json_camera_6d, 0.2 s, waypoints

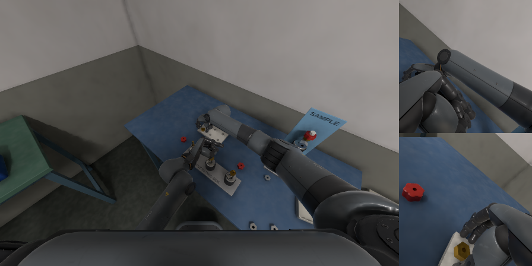R 23 -29 869, 0 62 79, -76 -51 40, 42, tips 16 18 123, 26 76 125, 6 76 125, -13 41 66. L 86 59 558, 96 8 26, 10 78 -62, 0, tips 23 -44 81, 24 -48 124, 6 -44 75, -13 -40 67. Base. Head 0 52. Camera 696, 0 -62 -79
{"right": {"position": [0.023, -0.029, 0.869], "rotation": [-0.649, 0.596, -0.473, -0.761, -0.512, 0.399], "gripper": 0.042, "thumb": [0.016, 0.018, 0.123], "index": [0.026, 0.076, 0.125], "middle": [0.006, 0.076, 0.125], "ring": [-0.013, 0.041, 0.066]}, "left": {"position": [0.086, 0.059, 0.558], "rotation": [0.256, -0.621, -0.740, 0.101, 0.779, -0.619], "gripper": 0.000, "thumb": [0.023, -0.044, 0.081], "index": [0.024, -0.048, 0.124], "middle": [0.006, -0.044, 0.075], "ring": [-0.013, -0.040, 0.067]}, "base": [0.000, 0.000, 0.000], "head": [0.000, 0.907]}

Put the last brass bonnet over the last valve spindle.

{"right": {"position": [0.023, -0.028, 0.870], "rotation": [-0.649, 0.596, -0.472, -0.760, -0.512, 0.400], "gripper": 0.024, "thumb": [0.016, 0.029, 0.123], "index": [0.026, 0.072, 0.125], "middle": [0.006, 0.064, 0.125], "ring": [-0.013, 0.040, 0.067]}, "left": {"position": [0.087, 0.059, 0.558], "rotation": [0.256, -0.621, -0.740, 0.101, 0.779, -0.619], "gripper": 0.000, "thumb": [0.023, -0.044, 0.080], "index": [0.024, -0.048, 0.124], "middle": [0.006, -0.044, 0.075], "ring": [-0.013, -0.040, 0.067]}, "base": [0.000, 0.000, 0.000], "head": [-0.001, 0.907]}
